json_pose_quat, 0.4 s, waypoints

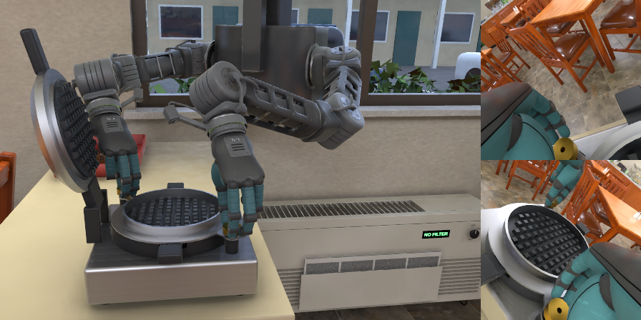R 696 17 966, 1 0 -100, 54 84 1, 29, tips 15 24 124, 24 67 125, 6 68 125, -10 42 58. L 740 272 967, 0 0 -100, -64 -77 0, 30, tips 15 -24 124, 24 -69 126, 6 -70 125, -10 -40 66. Base. Camera 1284 560 1261, -85 -43 -29, -46 89 2
{"right": {"position": [0.696, 0.017, 0.966], "rotation": [0.004, 0.283, 0.959, 0.002], "gripper": 0.029, "thumb": [0.015, 0.024, 0.124], "index": [0.024, 0.067, 0.125], "middle": [0.006, 0.068, 0.125], "ring": [-0.010, 0.042, 0.058]}, "left": {"position": [0.740, 0.272, 0.967], "rotation": [0.000, 0.941, -0.338, -0.001], "gripper": 0.030, "thumb": [0.015, -0.024, 0.124], "index": [0.024, -0.069, 0.126], "middle": [0.006, -0.070, 0.125], "ring": [-0.010, -0.040, 0.066]}, "base": [0.000, 0.000, 0.000]}

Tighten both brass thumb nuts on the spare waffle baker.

{"right": {"gripper": 0.010, "thumb": [0.014, 0.029, 0.124], "index": [0.024, 0.064, 0.125], "middle": [0.007, 0.064, 0.125], "ring": [-0.010, 0.040, 0.066]}, "left": {"position": [0.741, 0.271, 0.967], "rotation": [0.001, 0.940, -0.341, -0.003], "gripper": 0.010, "thumb": [0.015, -0.029, 0.124], "index": [0.024, -0.063, 0.126], "middle": [0.006, -0.066, 0.125], "ring": [-0.010, -0.041, 0.065]}}
